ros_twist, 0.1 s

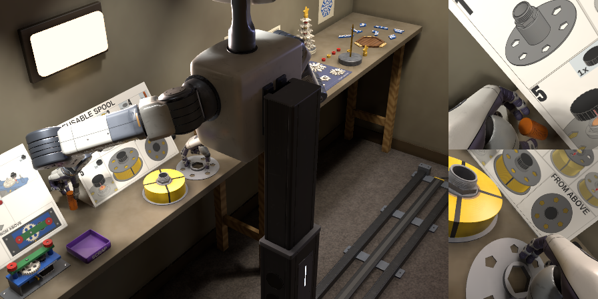R 408 -167 17, 1 0 -100, 94 35 1, 65, tips 15 6 124, 24 86 126, 6 86 125, -10 40 67, -21 39 59. L 587 262 65, 0 0 -100, -100 -1 0, 37, tips 15 -21 124, 24 -73 126, 6 -73 126, -10 -40 66, -21 -39 60. Base. Camera -823 1100 1199, 55 -64 -54, -77 -63 -4

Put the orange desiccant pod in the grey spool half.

right_twist: {linear: {x: 0.000, y: 0.000, z: 0.000}, angular: {x: 0.00, y: 0.00, z: 0.00}}
right_gripper: {position: 0.062}
right_thumb: {thumb_x: -0.005, thumb_y: 0.034, thumb_z: -0.002}
right_index: {index_x: 0.000, index_y: 0.000, index_z: 0.000}
right_middle: {middle_x: 0.000, middle_y: 0.000, middle_z: 0.000}
right_ring: {ring_x: 0.001, ring_y: -0.001, ring_z: -0.012}
right_little: {little_x: 0.000, little_y: 0.000, little_z: 0.000}
left_twist: {linear: {x: 0.006, y: -0.002, z: 0.001}, angular: {x: 0.00, y: 0.00, z: 0.00}}
left_gripper: {position: 0.034}
left_thumb: {thumb_x: 0.002, thumb_y: -0.042, thumb_z: -0.010}
left_index: {index_x: -0.007, index_y: 0.032, index_z: -0.005}
left_middle: {middle_x: 0.000, middle_y: 0.022, middle_z: -0.011}
left_ring: {ring_x: 0.000, ring_y: 0.000, ring_z: -0.011}
left_little: {little_x: -0.003, little_y: 0.000, little_z: -0.011}
cmd_vel: {linear: {x: 0.000, y: 0.000}, angular: {z: 0.00}}
